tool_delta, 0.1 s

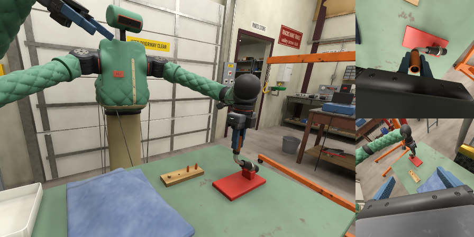R -213 -102 474, 82 57 8, 4 8 -100, 110. L 230 235 537, 0 100 0, 80 0 60, 24. Camera 1276, 1 26 96, 100 -5 0

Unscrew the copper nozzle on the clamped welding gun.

R500500500500500500500 L500500497501499442476
